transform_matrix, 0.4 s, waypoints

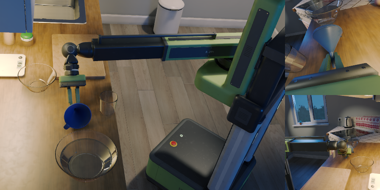R 429 754 27, -58 46 -67, 62 78 0, 18. Camera -411 1696 1265, 36 -66 -66, -80 -58 14
matrix: -0.527 0.624 -0.577 0.429 0.417 0.781 0.464 0.754 0.741 0.004 -0.672 0.027; gripper: 0.018

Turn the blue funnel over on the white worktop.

matrix: -0.538 0.624 -0.567 0.430 0.425 0.781 0.457 0.753 0.728 0.005 -0.686 0.020; gripper: 0.036
